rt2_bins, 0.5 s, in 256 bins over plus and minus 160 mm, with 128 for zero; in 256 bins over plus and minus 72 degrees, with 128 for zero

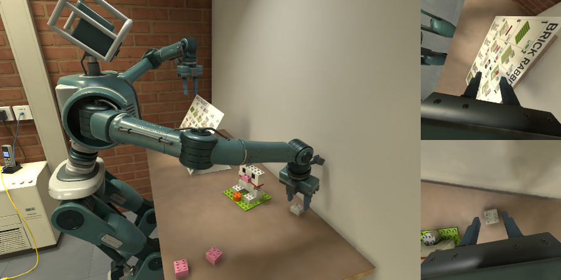R 632 -407 802, 24 9 -97, 36 -93 0, 48. L 406 163 1076, 0 0 -100, 96 28 0, 40. Base. Camera 163 -903 1287, 28 88 -39, 95 -31 0

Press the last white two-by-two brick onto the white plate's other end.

0 129 128 112 128 128 128 208 128 128 128 128 128 128 161 128 128 128
